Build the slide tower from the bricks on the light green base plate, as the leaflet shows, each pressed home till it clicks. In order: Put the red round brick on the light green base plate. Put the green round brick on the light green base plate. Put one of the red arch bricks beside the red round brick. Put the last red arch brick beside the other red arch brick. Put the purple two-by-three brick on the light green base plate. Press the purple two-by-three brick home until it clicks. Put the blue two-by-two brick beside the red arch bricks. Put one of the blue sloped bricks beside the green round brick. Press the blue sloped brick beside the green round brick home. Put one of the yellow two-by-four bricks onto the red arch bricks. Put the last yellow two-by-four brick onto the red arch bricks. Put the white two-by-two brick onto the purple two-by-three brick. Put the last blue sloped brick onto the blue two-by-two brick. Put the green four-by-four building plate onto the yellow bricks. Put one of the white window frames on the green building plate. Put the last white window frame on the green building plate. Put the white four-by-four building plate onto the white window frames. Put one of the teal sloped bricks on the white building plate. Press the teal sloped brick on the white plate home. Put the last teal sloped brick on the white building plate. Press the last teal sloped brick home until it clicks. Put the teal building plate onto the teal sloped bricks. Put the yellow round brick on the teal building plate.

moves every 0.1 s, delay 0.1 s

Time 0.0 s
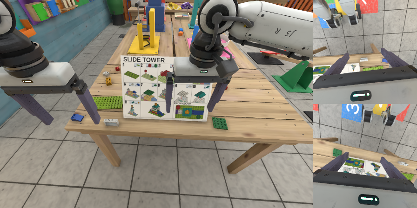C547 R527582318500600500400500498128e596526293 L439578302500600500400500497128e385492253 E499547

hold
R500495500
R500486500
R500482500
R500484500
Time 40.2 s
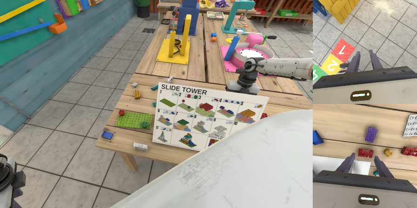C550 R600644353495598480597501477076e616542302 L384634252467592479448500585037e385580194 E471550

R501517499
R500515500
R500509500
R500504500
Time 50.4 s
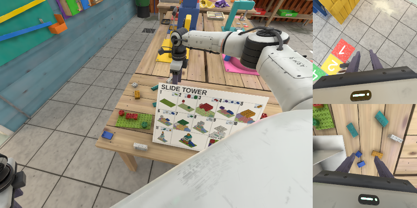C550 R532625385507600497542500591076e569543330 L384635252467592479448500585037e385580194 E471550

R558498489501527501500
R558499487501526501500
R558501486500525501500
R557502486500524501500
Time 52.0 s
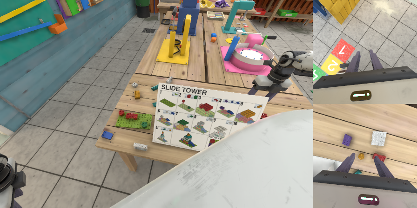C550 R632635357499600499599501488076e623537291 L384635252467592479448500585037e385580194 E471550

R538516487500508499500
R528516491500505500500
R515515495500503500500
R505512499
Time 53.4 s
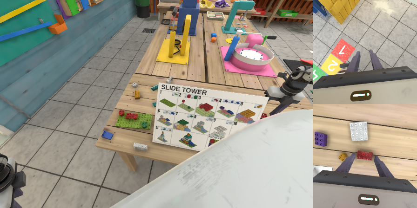C550 R649648352499600500597501477076e620541295 L384635252467592479448500585037e385580194 E471550

R500508500
hold
hold
R500500500500500500460
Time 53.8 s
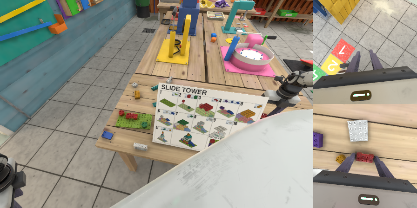C550 R649652352499600500597500477076e618543298 L384635252467592479448500585037e385580194 E471550

R500500500500500500460
R500500500500500500460
hold
R500500500500500500460
R500500500500500500490
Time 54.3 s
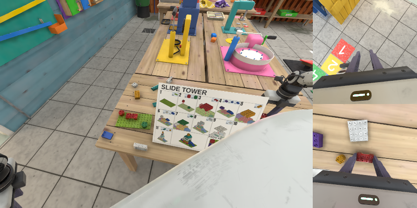C550 R649652352499600500597501477062e619543298 L384635252467592479448500585037e385580194 E471550

R500500500500500500490
R500500500500500500490
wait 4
R493489496
R483478493
R466474496
R452476501
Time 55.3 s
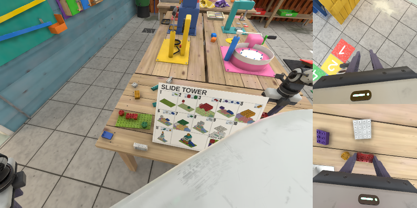C550 R643646350500600500597500477062e622539292 L384635252467592479448500585037e385580194 E471550

R446479507500499500500
R444480510
R444481512
R445482514
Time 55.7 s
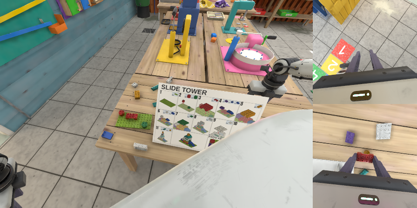C550 R620637353500600501597500478062e625535286 L384635252467592479448500585037e385580194 E471550

R445482515
R445482515499499501500
R444483515
R444483515500499500500
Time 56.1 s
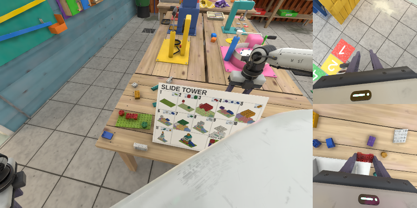C550 R595629360500600500598500479062e622537293 L384635252466592479448500585037e385580194 E471550

R445483515
R445484515500499500500
R444484514e475502530
R444485514500499500500e472500529
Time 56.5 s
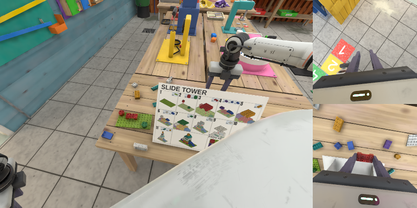C550 R571621366500600500598500480062e614541304 L384635252466592479448500585037e385580194 E471550

R444485513501498501500e469502529
R443487511e466505527
R443487511500499500500e461504527
R443490509500499500500e458500526
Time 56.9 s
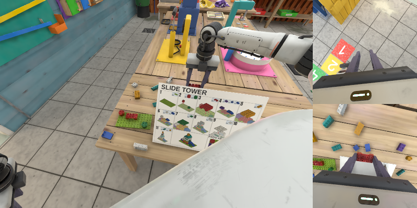C550 R546615372500600500598500482062e600542317 L384635252466592479448500585037e385580194 E471550

R442490508
R441491506501498501500
R441493503
R441496500500498500500
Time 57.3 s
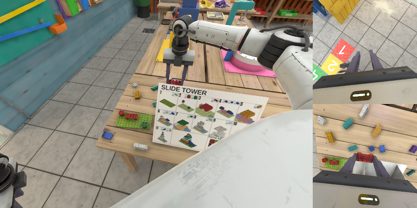C550 R520611375500600500599500484062e581542327 L384635252467592479448500585037e385580194 E471550

R441499496
R441502492501499500500
R443507487501499501500
R446512481500498501500
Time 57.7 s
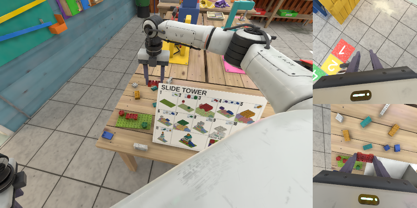C550 R494611372500600500599500486062e559543331 L384635252466592479448500585037e385580194 E471550

R451518474
R456523469501499500500
R464529465501499500500
R471533462500499501500
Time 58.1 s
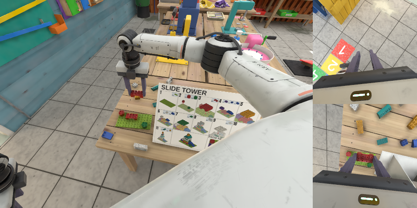C550 R473620360500600501599500488062e543547330 L384635252467592479448500585037e385580194 E471550

R480536463
R486535466499499500500
R492532474
R497528483
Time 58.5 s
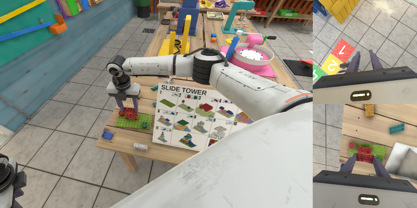C550 R465636345500600500599500489062e537555327 L384635252467592479448500585037e385580194 E471550

R499521492
R500514497
R500507500
hold
